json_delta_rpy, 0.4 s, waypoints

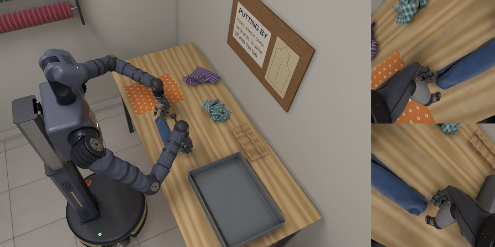R 490 -114 45, -52 1 -86, 85 9 -51, 35, tips 15 22 124, 21 72 125, 4 71 125, -12 72 121, -28 74 109. L 475 154 43, -52 -7 -85, -85 -2 52, 34, tips 15 -22 124, 21 -71 125, 4 -71 126, -12 -72 122, -27 -74 109. Base. Camera 181 -938 1414, 24 56 -79, 92 -38 1

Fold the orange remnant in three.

{"right": {"position": {"x": 5.2, "y": -19.2, "z": 53.1}, "rotation": {"roll": 2.2, "pitch": -19.4, "yaw": -0.4}, "grip": 0.37, "thumb": {"thumb_x": 0.2, "thumb_y": 0.1, "thumb_z": 0.0}, "index": {"index_x": 0.3, "index_y": 0.3, "index_z": 0.1}, "middle": {"middle_x": -0.3, "middle_y": 1.0, "middle_z": 0.0}, "ring": {"ring_x": 0.0, "ring_y": 0.1, "ring_z": 0.0}, "little": {"little_x": 0.1, "little_y": 0.1, "little_z": 0.0}}, "left": {"position": {"x": 2.5, "y": 19.9, "z": 53.7}, "rotation": {"roll": 0.3, "pitch": -19.8, "yaw": 0.0}, "thumb": {"thumb_x": -0.1, "thumb_y": -0.1, "thumb_z": 0.0}, "index": {"index_x": 0.0, "index_y": 0.1, "index_z": 0.0}, "middle": {"middle_x": 0.0, "middle_y": -0.1, "middle_z": 0.1}, "ring": {"ring_x": 0.1, "ring_y": 0.5, "ring_z": 0.1}, "little": {"little_x": 0.1, "little_y": -0.1, "little_z": 0.0}}}
